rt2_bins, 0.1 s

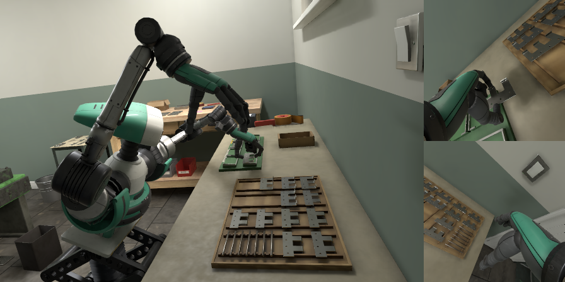R 554 -350 1174, -1 0 -100, 100 0 -1, 96, tips 15 -12 123, 21 106 124, 4 106 125, -13 107 122, -28 104 102. L 551 230 904, 3 3 -100, -100 -1 -3, 26, tips 16 -19 107, 17 -75 107, 6 -44 65, -10 -41 58, -22 -41 52. Base. Camera 685 -961 1304, -22 94 -25, 97 20 -13

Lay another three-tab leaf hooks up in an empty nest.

0 128 128 128 128 128 128 0 128 128 128 128 128 128 128 128 128 128 128 128 128 128 128 128 147 128 129 128 128 228 128 128 128 128 128 128 128 128 128 128 128 128 128 128 128 128 128 128
